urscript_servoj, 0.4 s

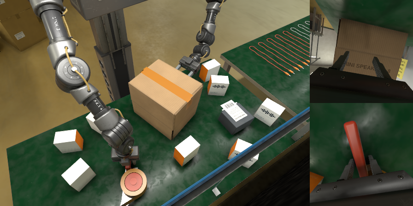R joints 58 16 -101 33 -54 -1 -39, 571 -294 17, 0 0 -100, 51 86 0, 42. L joints 27 51 -91 90 5 30 31, 356 168 119, 21 -94 -28, 98 22 2, 70. Torso joints 935. Base. Camera 909 -367 875, -51 34 -79, 57 82 -2
servoj([1.0210, 0.2774, -1.7676, 0.5819, -0.9369, -0.0193, -0.6811]) # right
rq_move(158) # right
servoj([0.4755, 0.8884, -1.5839, 1.5753, 0.0861, 0.5273, 0.5329]) # left
rq_move(92) # left
set_torso([0.935])
set_base([0.000, 0.000, 0.0000])

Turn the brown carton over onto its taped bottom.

servoj([1.0311, 0.2991, -1.7560, 0.6325, -0.9499, -0.0435, -0.6641]) # right
set_base([0.000, 0.000, 0.0003])
